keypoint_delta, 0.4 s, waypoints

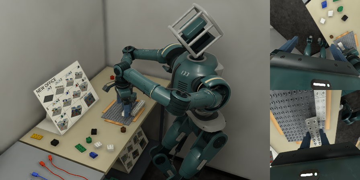R -41 1036 1454, 0 100 0, 95 0 -32, 31. L -52 806 1146, 0 100 0, -32 0 95, 110. Base. Camera 1103, 0 52 85, 100 -1 0

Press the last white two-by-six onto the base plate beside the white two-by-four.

R514532469529499491470499507 L500500500
